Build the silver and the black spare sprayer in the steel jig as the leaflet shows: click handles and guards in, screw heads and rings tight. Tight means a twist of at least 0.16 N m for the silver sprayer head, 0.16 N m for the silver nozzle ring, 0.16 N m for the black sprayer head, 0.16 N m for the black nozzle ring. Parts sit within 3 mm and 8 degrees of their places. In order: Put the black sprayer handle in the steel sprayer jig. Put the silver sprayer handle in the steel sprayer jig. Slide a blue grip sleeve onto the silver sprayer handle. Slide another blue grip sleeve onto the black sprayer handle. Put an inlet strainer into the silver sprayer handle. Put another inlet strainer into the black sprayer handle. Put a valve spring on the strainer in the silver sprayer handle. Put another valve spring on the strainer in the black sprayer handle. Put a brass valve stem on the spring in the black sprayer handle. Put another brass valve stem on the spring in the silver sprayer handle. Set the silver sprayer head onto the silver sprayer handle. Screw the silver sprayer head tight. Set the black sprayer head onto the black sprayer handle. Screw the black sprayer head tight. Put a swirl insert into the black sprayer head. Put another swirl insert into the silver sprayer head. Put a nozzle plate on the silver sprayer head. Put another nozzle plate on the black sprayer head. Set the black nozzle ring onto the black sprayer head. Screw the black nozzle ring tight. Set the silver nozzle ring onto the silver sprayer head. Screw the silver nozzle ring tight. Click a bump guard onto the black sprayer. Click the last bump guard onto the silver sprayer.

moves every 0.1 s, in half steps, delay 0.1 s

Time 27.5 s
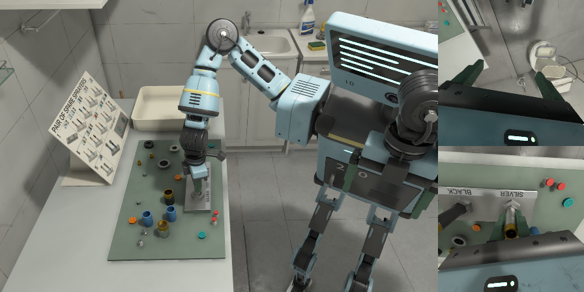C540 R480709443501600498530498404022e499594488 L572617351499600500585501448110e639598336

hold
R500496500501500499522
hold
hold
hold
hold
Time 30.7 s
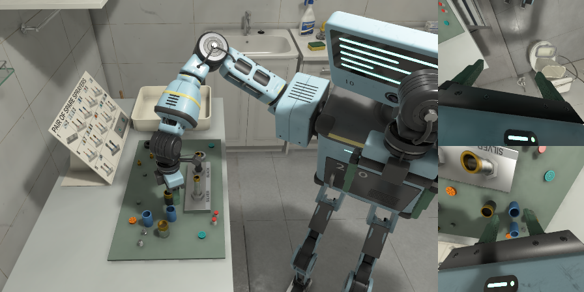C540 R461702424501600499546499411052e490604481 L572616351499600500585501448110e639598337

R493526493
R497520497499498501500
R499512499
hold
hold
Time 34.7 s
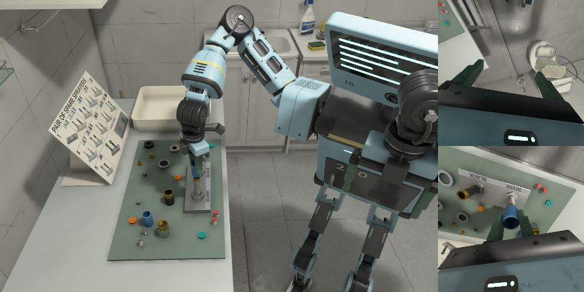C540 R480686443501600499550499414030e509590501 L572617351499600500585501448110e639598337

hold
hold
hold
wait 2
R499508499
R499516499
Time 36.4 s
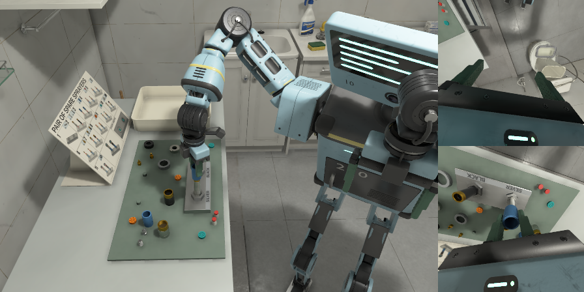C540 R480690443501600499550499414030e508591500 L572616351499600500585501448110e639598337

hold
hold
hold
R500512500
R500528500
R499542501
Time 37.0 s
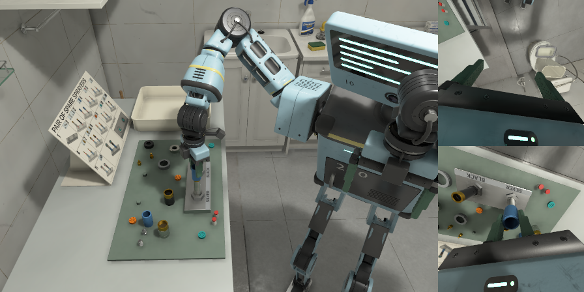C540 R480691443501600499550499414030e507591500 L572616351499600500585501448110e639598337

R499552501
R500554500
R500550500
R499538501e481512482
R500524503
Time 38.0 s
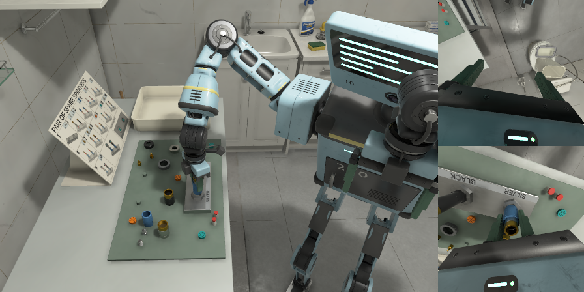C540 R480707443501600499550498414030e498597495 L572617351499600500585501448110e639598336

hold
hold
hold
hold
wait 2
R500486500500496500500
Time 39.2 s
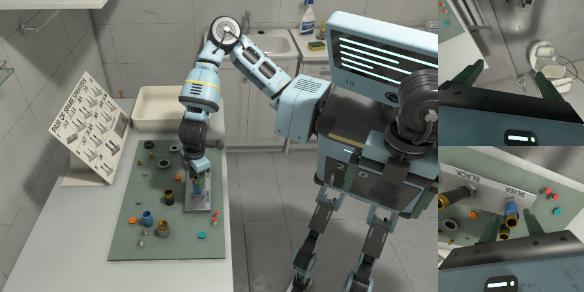C540 R480702443501600499554498416052e501596497 L572616351499600500585501448110e639598337

R445480464500484500500
R426488452500482500500
R416498444500480500500e452550463
R413506444500480500500e453550451
R416516444500480500500e456548443
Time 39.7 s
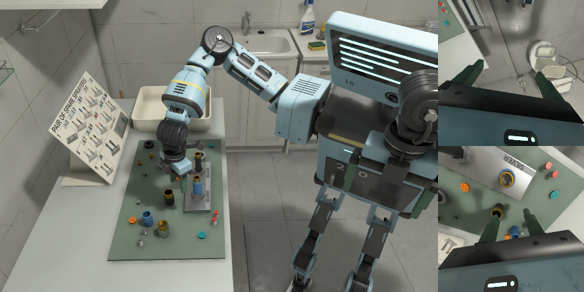C540 R463697432501600499565499424052e493604493 L572617351499600500585501448110e639598337

R420522446499480501500e460544436
R430530453499480501500e469536434
R442534461499484501500
R460532471499488501500
R477526483499492501500
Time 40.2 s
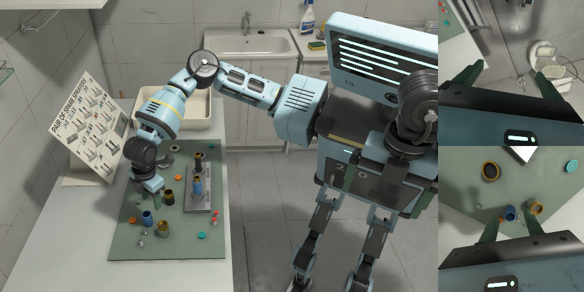C540 R443703419501600499577498437052e484615476 L572617351499600500585500448110e639598337

R488522492499494501500
R494518497
R499510499501498501500
hold
hold
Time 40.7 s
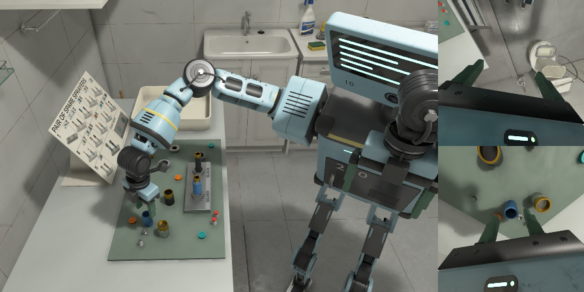C540 R440708417501600499580499441052e482618471 L572616351499600500585501448110e639598337

R500502500
hold
hold
hold
R500510500
R500522500500498500500
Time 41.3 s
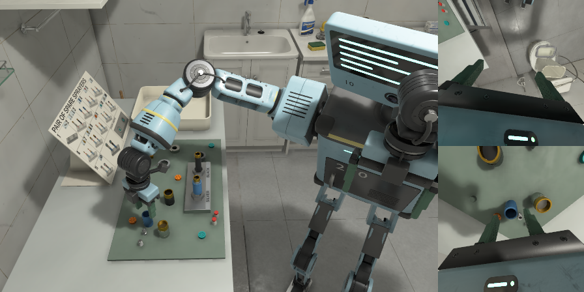C540 R440709417500600499581499441052e482618471 L572617351499600500585501448110e639598337

R499534501
R499538501
R500532500
R500520500
R500508500
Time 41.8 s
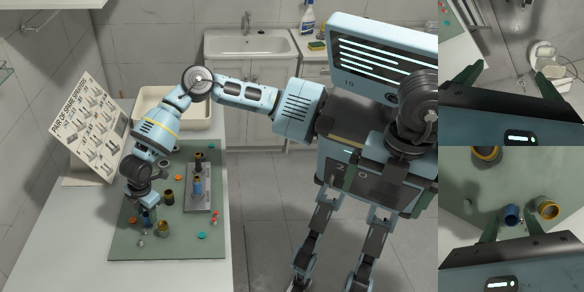C540 R440717417501600499581499441052e481622469 L572617351499600500585501448110e639598337

hold
R500500500500500500474
hold
hold
hold
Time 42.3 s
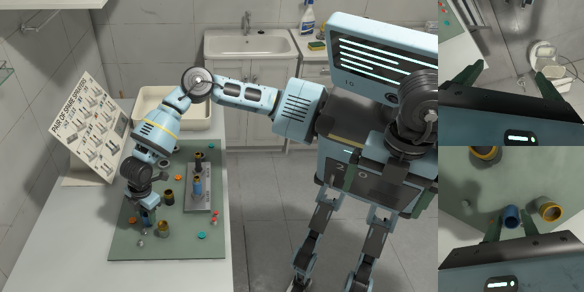C540 R440718417501600499581499441033e480622469 L572616351499600500585501448110e639598337

hold
hold
R503490503
R504478504
R507468510
R512464516
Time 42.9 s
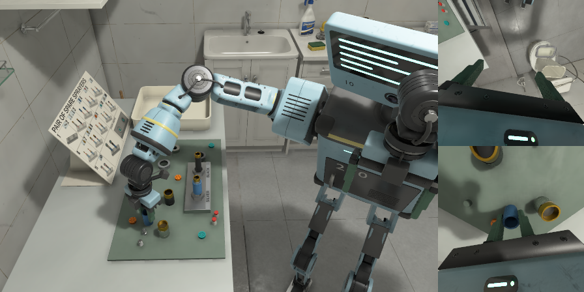C540 R440716418500600499581499441029e481621470 L572617351499600500585501448110e639598337

R521454532
R531446545
R536446551e524478576
R539452554e531460561
R540456555e541438544
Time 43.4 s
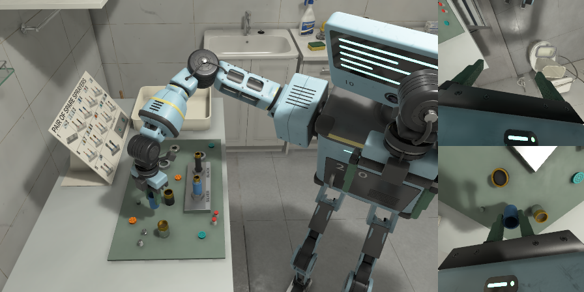C540 R446703427500600498581499442029e485616486 L572616351499600500585501448110e639598337

R544454566e550432546
R549452574e560438556
R555454580e567442561
R557456583e575444558
R557460586e582448557
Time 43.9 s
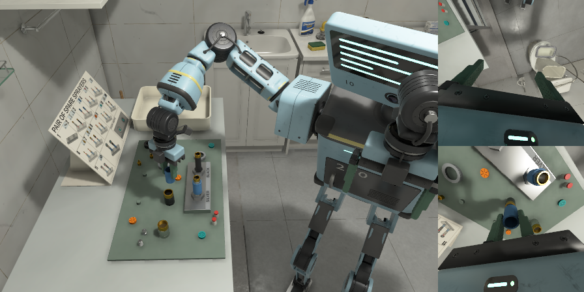C540 R458692442500600498581499442029e499600500 L572617351499600500585501448110e639598336

R560466589501498499500e585458557
R557474583e581484567
R553484576e572516578
R541496560e552530569
R527506541e534518542
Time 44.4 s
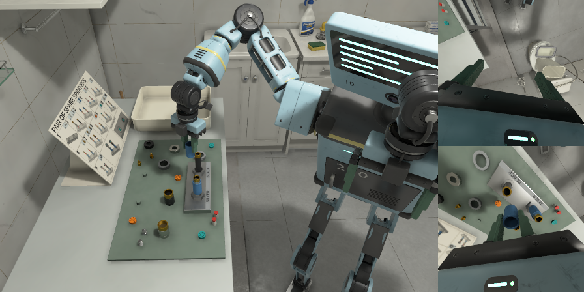C540 R473684464500600498582499443029e521594518 L572617351499600500585501448110e639598336

R515514525
R507516513
R503510506
hold
hold
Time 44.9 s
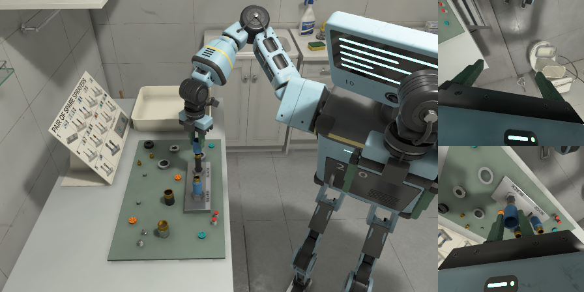C540 R479686473500600499582499443029e526597524 L572617351499600500585501448110e639598336

hold
hold
R500500500
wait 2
R500508500
R500516500
R500514500
R500508500
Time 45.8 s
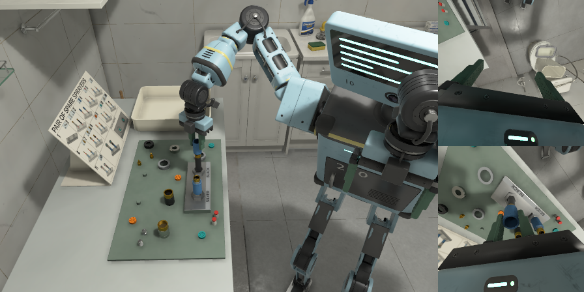C540 R479688473500600499582499443029e525597524 L572616351499600500585501448110e639598337

R499504499
hold
R501502499
R504502502
R503502503
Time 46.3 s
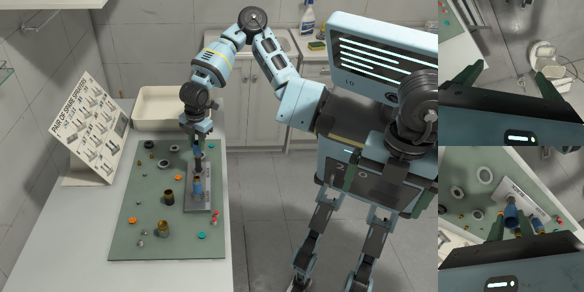C540 R479689472500600499582499443029e524597523 L572616351499600500585501448110e639598337

R498502504
R499502501
R500502500
R500502500
hold
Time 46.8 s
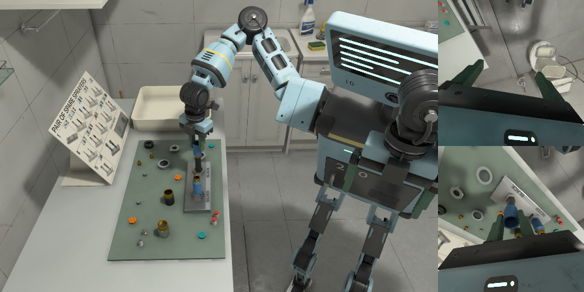C540 R479690473500600499582499443029e524598524 L572617351499600500585501448110e639598336

hold
R500514500
R500528500
R499542501
R500550503
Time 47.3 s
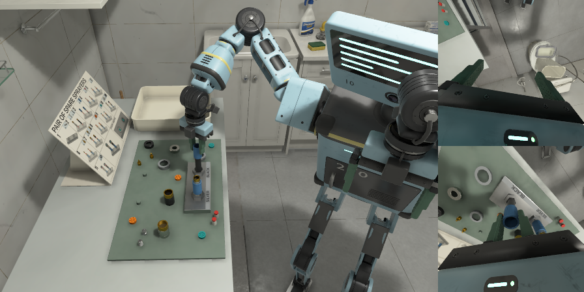C540 R479694472500600499582499443029e523598523 L572616351499600500585501448110e639598337

R500554503
R500550503
R500540503
R500526503
R500512503
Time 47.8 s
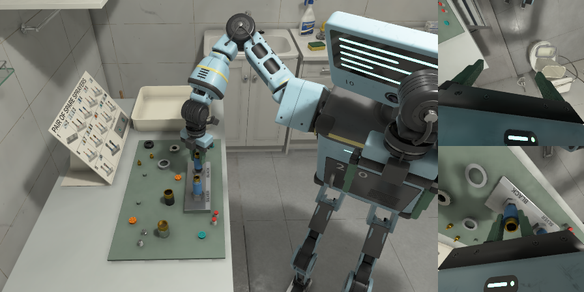C540 R479705472500600498582499443029e516602521 L572617351499600500585501448110e639598336

hold
hold
R500500503500500500522
hold
hold
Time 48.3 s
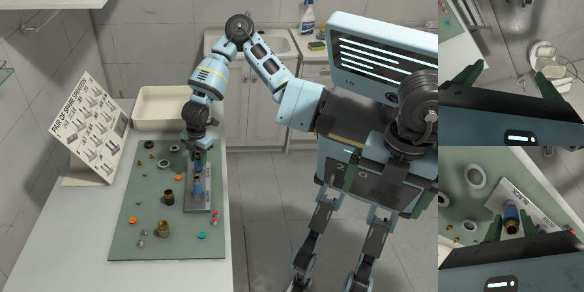C540 R479707473500600498582499443045e515603521 L572617351499600500585501448110e639598336

hold
hold
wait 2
R501484499500496500500
R502464496500490500500
R505438487500484500500
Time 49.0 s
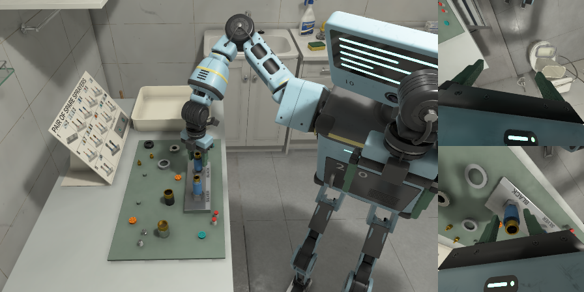C540 R479706473500600498582499443051e516602521 L572617351499600500585501448110e639598337

R508424479500480500475
R510430469500480500500
R513448464499482499500
R510470466499486499500
R510484469500490500500
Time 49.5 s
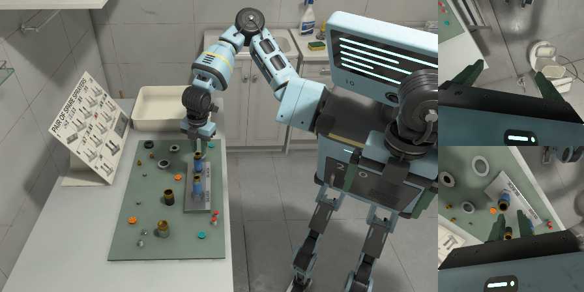C540 R481689467500600498591499458026e522598523 L572616351499600500585501448110e639598337

R515490457500488500500
R521494440500484500500
R527510420500478500500
R532526408500474500500
R532542408499472499500
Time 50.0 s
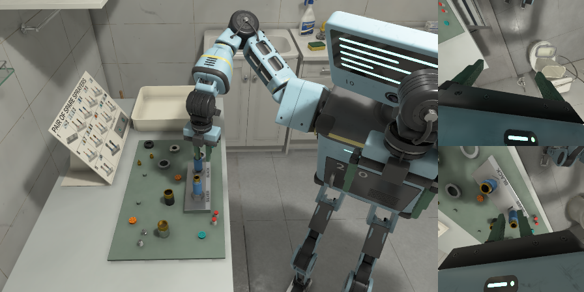C540 R486687453500600499596500472026e514600518 L572616351499600500585501448110e639598337

R531554412499472499500
R527562420500474500500
R526568427500474500500e420622451
R519566444499476501500e441636468
R516560461497482500500
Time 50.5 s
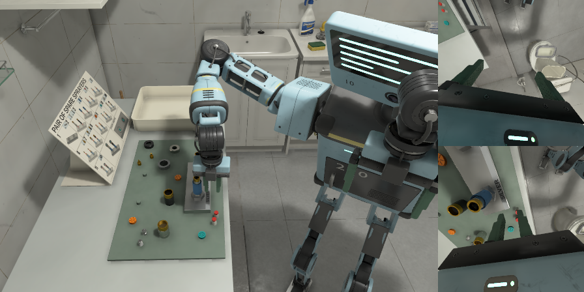C540 R494701430501600499600499497026e491622504 L572616351499600500585501448110e639598337

R511544476499488499500
R508532488500492500500
R503524494500492500500
R503522497500494500500
R501514499500496500500
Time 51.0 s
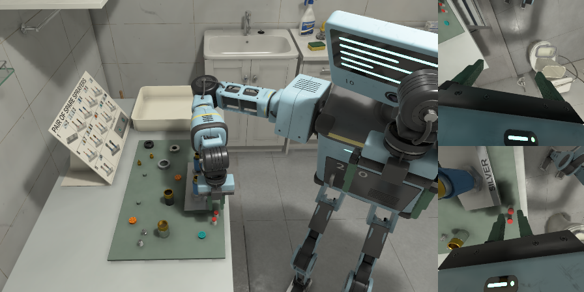C540 R496712424501600498600499509026e486649501 L572617351499600500585501448110e639598336

hold
hold
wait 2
R499504499500500500509
R497510500500498500500
R499510501
